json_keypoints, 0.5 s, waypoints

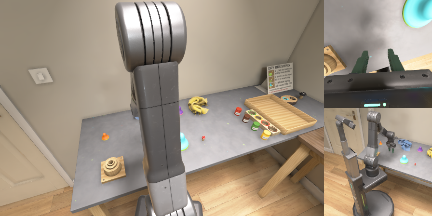R 395 80 131, 1 0 -100, 12 -99 0, 43. Base. Camera -83 9 715, 78 7 -62, 9 -100 0
{"arm": {"points": [394.8, 80.2, 251.0, 391.8, 111.3, 130.9, 399.2, 49.0, 131.0]}, "base": [0.0, 0.0, 0.000]}

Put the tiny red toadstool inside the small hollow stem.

{"arm": {"points": [482.8, -95.9, 245.9, 479.5, -64.9, 125.8, 487.4, -127.2, 125.9]}, "base": [0.1, 0.0, 0.000]}
